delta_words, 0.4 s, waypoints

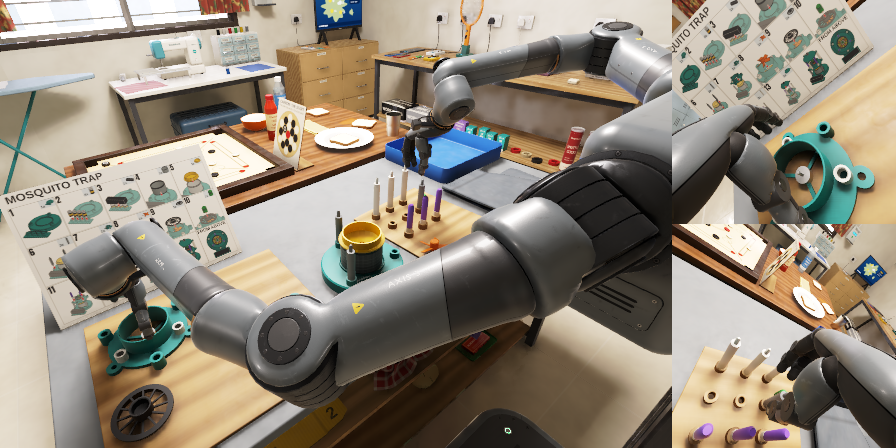R 196 416 891, 0 100 0, -33 0 94, 39, tips 17 19 123, 26 74 125, 6 74 125, -13 40 66. L -402 520 496, 0 100 0, 59 -1 -81, 96, tips 17 23 117, 30 -116 118, 6 -117 119, -19 -117 115. Base. Camera 598, -2 55 83, 100 4 0

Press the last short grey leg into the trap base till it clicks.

R right 30 down 37 away 46 cw 12 open 1t500500500i500500500m500500500r500501499 L right 0t500500499i500500500m500500500r500500500 B500500500
